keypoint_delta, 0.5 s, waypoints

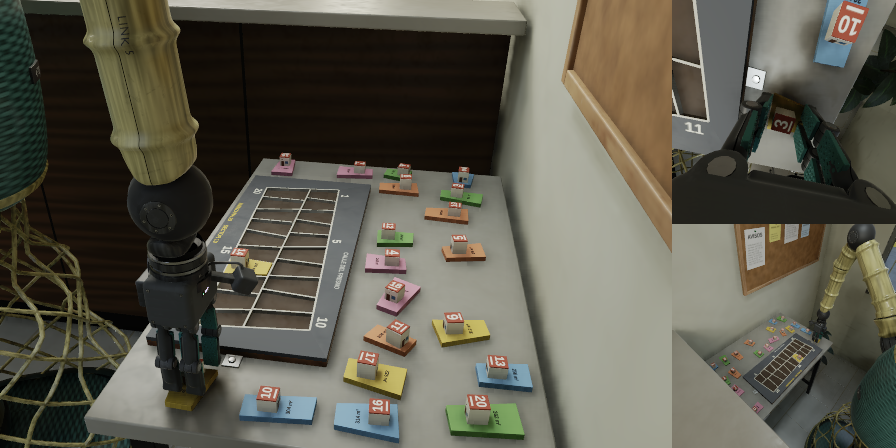R -173 510 546, -1 100 0, -19 0 -98, 40. Base. Camera 541, 1 49 87, 100 -1 0

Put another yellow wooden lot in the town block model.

R500500501493500460508500538 B500500500
